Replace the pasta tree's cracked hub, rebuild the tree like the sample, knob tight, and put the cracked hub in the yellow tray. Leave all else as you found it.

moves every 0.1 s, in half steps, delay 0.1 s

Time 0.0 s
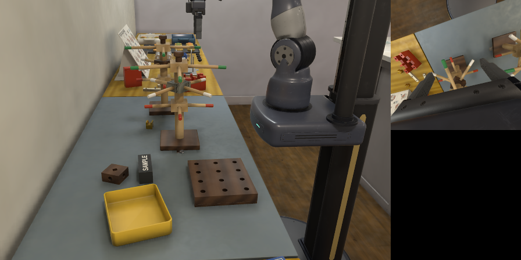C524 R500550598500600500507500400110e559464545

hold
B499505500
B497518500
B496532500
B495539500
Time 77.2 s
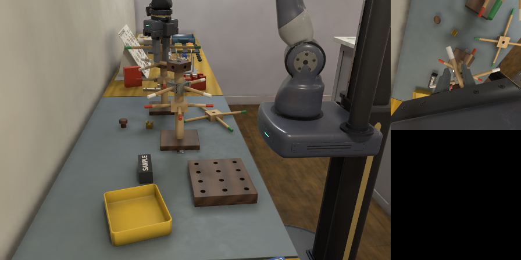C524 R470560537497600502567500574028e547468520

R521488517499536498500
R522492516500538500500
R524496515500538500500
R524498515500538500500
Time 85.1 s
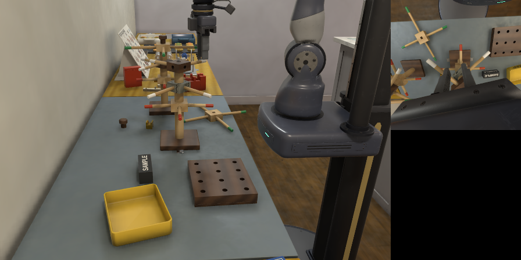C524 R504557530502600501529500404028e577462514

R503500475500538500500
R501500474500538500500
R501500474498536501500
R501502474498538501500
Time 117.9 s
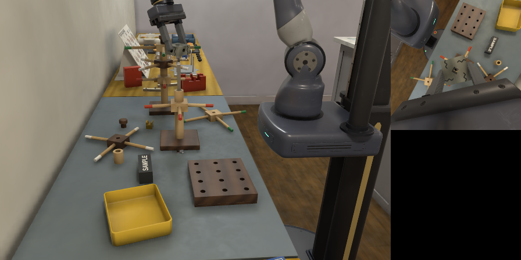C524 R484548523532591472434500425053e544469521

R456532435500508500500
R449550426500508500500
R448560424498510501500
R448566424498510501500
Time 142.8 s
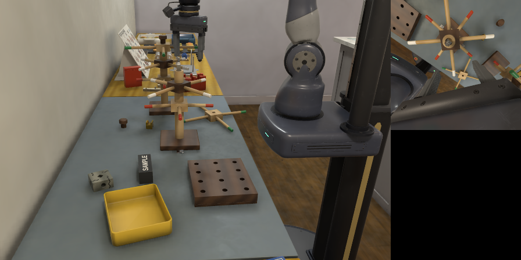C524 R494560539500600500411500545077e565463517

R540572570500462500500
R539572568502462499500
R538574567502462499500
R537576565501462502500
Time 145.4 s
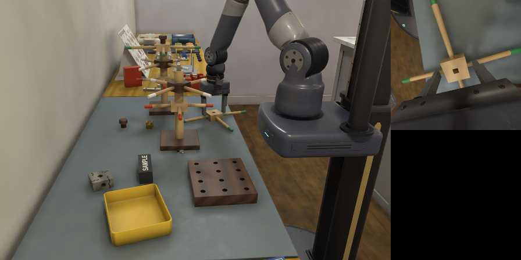C524 R517623579500600500409500459077e536485558

R500498500500500500460
R500498500500500500460
R500500500500500500460
R502500499500500500490
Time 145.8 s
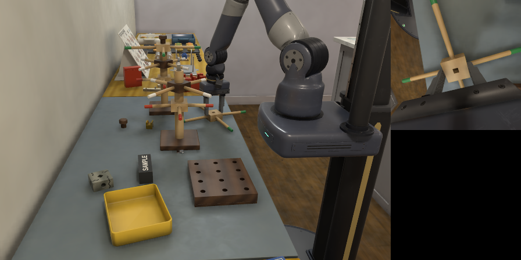C524 R517623579500600500409500459054e536485558

R502500499500500500490
R502500499500500500490
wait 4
R500476500
R500450500
R500426500
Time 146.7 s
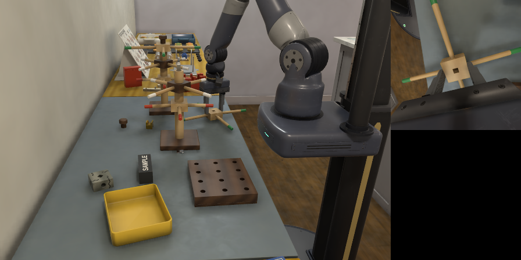C524 R517620579500600500409500459053e537484557

R502410499
R500398500
R500394500500498500500
R499392498500486500500
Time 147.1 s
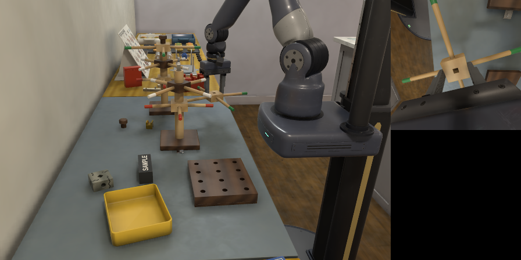C524 R517600579500600500409500459053e548473546

R498390494500472500500
R493392488500464500500
R489396483500464500500
R485396474500464500500
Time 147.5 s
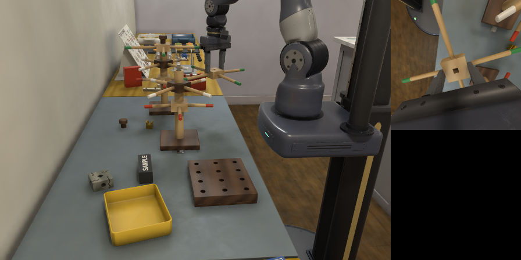C524 R516577577500600501419500441053e561465532

R482400466499464498500
R476406458499464498500
R470412450500464500500
R466420438500462500500
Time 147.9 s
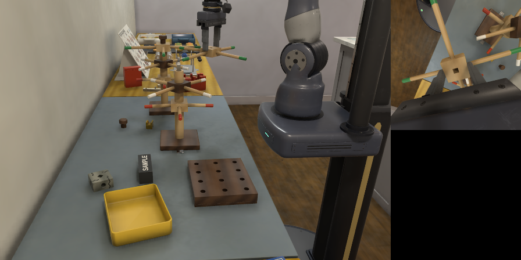C524 R511555569500600500439500421053e570462521

R462430431498464501500
R456440423498464501500
R453450418499464498500
R451464412499464498500
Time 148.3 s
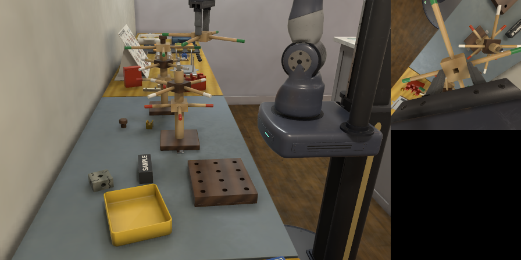C524 R502540553500600501463501407053e575462516

R448476409498464501500
R447492407498464501500
R448510409498464501500
R458532424498466501500
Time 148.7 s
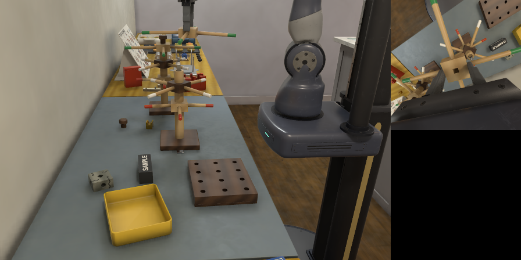C524 R491536534500600501489501401053e572462515

R469546446500472500500
R482548473500484500500
R494542492498494501500
R501524502498498501500
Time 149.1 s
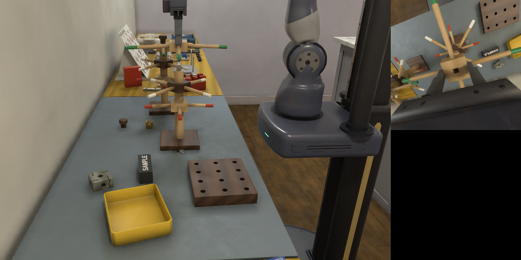C524 R485545524500600501507501400053e565463515

hold
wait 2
R501508502
R501516502
R500518500
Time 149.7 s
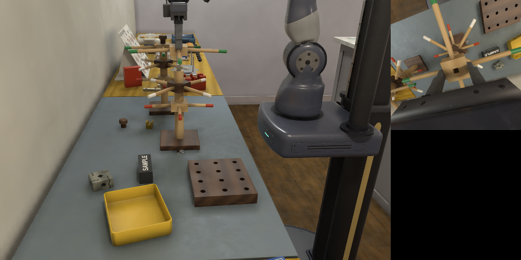C524 R485548524500600500507500400053e565463515

R500518500
R503518500
R501518502
R500518500
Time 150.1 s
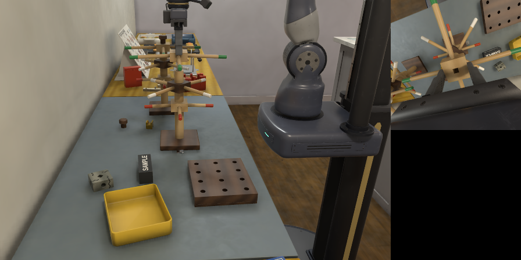C524 R485552524500600500507500400053e563463515

R500520500
R503524500
R502528499
R500526500
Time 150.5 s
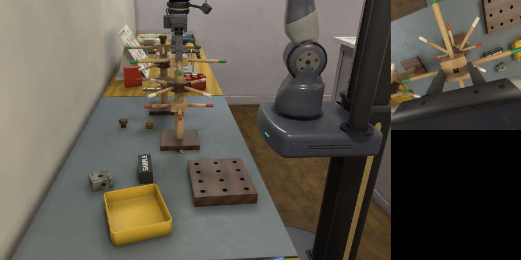C524 R485556524500600501507501400053e561463515

R500518500
hold
hold
R500502500
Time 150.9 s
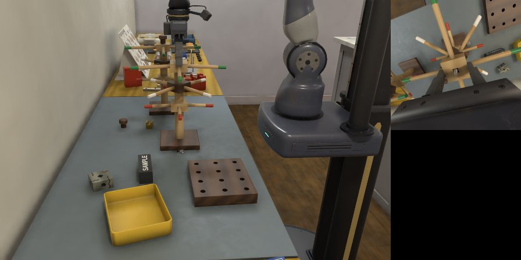C524 R485560524500600500507500400053e560464516

R500500500500500500518
hold
hold
R501498502
hold
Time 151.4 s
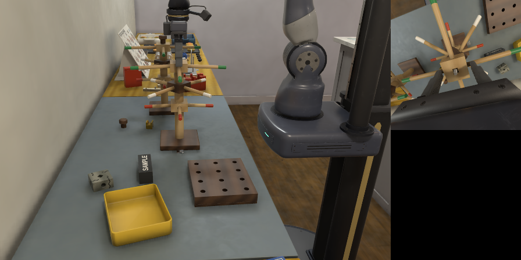C524 R485560524500600500507500400071e560464516

hold
hold
R501476502
R498452501500498500500
R488440507500486500500
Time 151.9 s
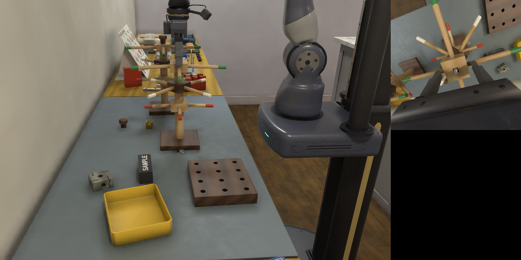C524 R485558524500600500507500400071e561464516

R475442514500472500500
R461452525500466500500
R447462530500464500500
R440474533500462500500
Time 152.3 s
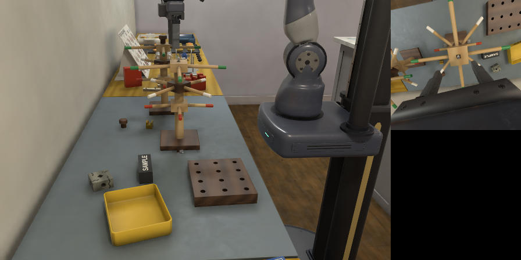C524 R480546527500600500524500403071e560464516

R437482536500462500483
R435492537500462500500
R436498538500462500500
R437506536501462502500
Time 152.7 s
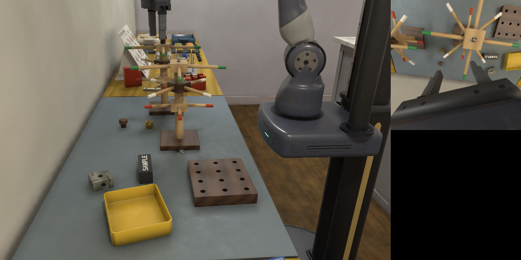C524 R466542535500600500551500414062e547468520

R437512536501464502500
R441520535500464500500
R441528535500462500500
R444536532501462502500
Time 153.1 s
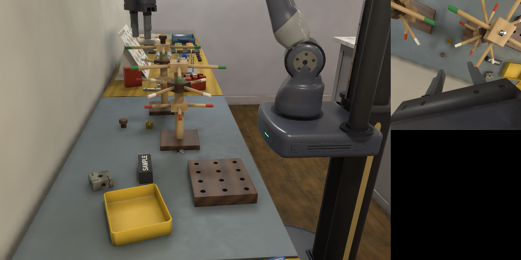C524 R453544543501600500573499431054e534475524

R449542529501464502500
R455548527501464502500
R458554524501462502500
R463558521501462502500
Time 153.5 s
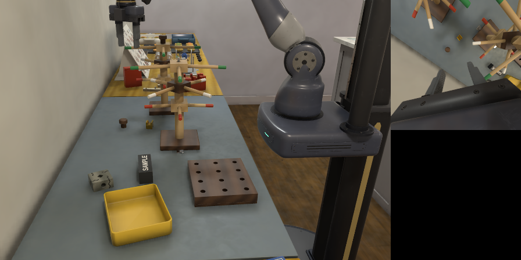C524 R441554550500600500589500455054e522484528

R469562519500464500500
R476564515500464500500
R480568513501462502500
R484570509501462502500
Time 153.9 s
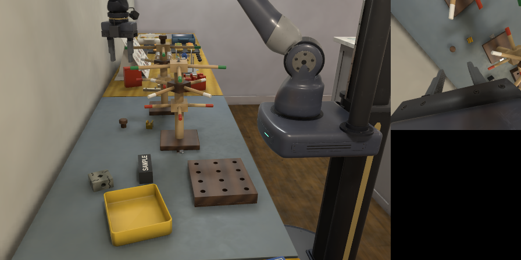C524 R434567554501600500598499481054e513493532

R490570507500464500500
R494572505500462500500
R495574504498464501500
R498580501500474500500
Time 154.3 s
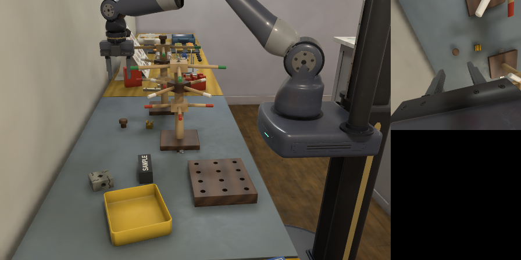C524 R431583556501600500599499510054e508500533

R503586500501484502500
R502596499
R503598500
R503582500500500500500
